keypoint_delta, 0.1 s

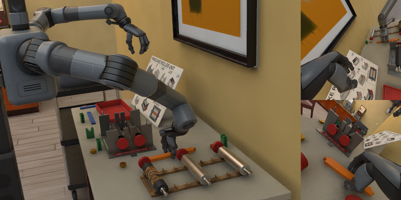R 30 653 1339, -3 100 9, -34 -9 93, 33, tips 17 22 123, 26 72 124, 6 72 124, -15 73 121. L -89 324 1807, 0 100 -1, -92 0 40, 29, tips 17 -24 123, 26 -70 124, 6 -70 125, -15 -70 121. Base. Camera 666, -2 31 95, 100 8 0

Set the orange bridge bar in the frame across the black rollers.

R500500500499499504502500496t500503500i500496500m500495500r500494500 L500500500497500502505500498t500501500i500500500m500501500r500500500
